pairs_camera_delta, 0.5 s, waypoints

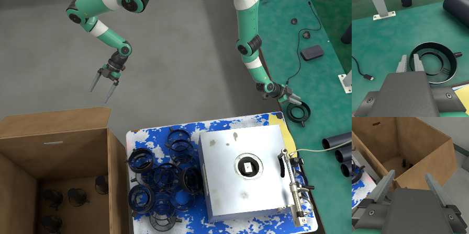R -351 -99 1523, -52 82 24, -77 -57 28, 80. L 610 -81 1682, 82 25 51, 0 90 -44, 17. Base. Camera 2257, 0 -44 -90

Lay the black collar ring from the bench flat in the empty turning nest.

R: position x=+0 y=+0 z=+0 rotation rx=+0.0 ry=+0.0 rz=+0.1 | L: position x=-1 y=+2 z=+3 rotation rx=+0.0 ry=-0.1 rz=+0.2 grip=-17
